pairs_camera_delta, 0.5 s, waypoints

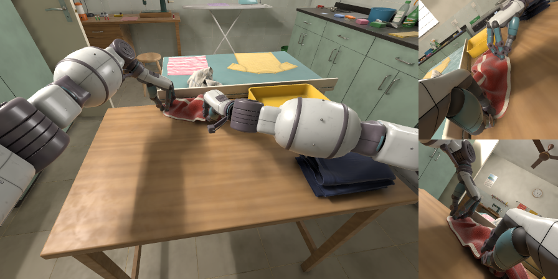R -4 -98 748, -21 31 93, -35 -91 22, 0, tips 21 46 154, 31 63 155, 4 59 154. L -189 -142 819, 5 73 68, -97 19 -13, 0, tips 19 -43 154, 31 -61 155, 5 -62 154. Base. Head -10 42. Camera 463, 0 -74 -67

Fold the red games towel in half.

R: position x=+0 y=-4 z=-3 rotation rx=-0.8 ry=-0.4 rz=-0.3 thumb thumb_x=+5 thumb_y=+40 thumb_z=-18 index index_x=-3 index_y=-27 index_z=-13 middle middle_x=+3 middle_y=-11 middle_z=-6 | L: position x=+0 y=-5 z=-4 rotation rx=+0.0 ry=-0.8 rz=-0.7 thumb thumb_x=+7 thumb_y=-40 thumb_z=-17 index index_x=-3 index_y=+25 index_z=-13 middle middle_x=+2 middle_y=+13 middle_z=-7 | base forward=+0 left=+0 turn_left=+0.0 | head pan=-0.1 tilt=+0.0
